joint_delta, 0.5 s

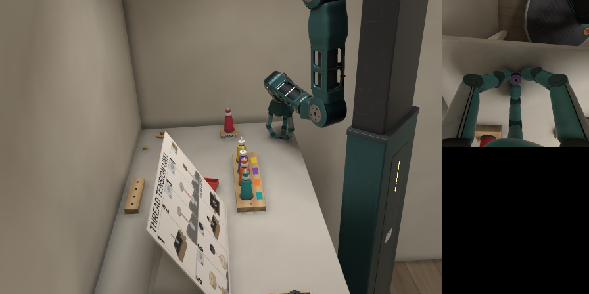R joints 22 -12 110 -32 -74 -124, 308 -153 15, 0 0 -100, -26 97 0, 20, tips 0 -17 152, 17 10 152, -16 9 152. Torso joints 750. Base. Camera -536 1158 822, 58 -66 -48, -77 -63 -6

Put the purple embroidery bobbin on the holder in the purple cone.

R500500498501500500480t500514493i483490490m517490490 B500500500
